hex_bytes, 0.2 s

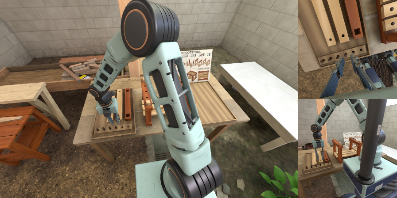R -213 616 355, 1 100 -1, 99 -1 13, 26. Base. Camera 1458, 0 75 66, 100 0 0

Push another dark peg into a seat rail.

7ED7B48C8800800800CFB800800800
